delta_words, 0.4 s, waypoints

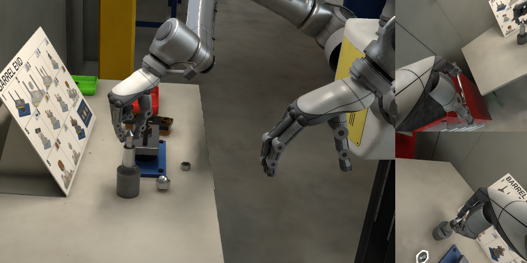R -105 598 1171, -1 100 0, -88 0 -48, 8, tips 16 34 134, 19 66 136, 7 49 68, -11 47 60. L 203 431 796, 0 100 0, 99 0 13, 104, tips 9 10 133, 25 -112 135, 7 -113 135, -11 -113 131. Base. Camera 750, 4 44 90, 100 -8 0

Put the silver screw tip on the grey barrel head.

R down 3 close 8t504510497i501489496m500500500r500500500 L right 0 B500500500
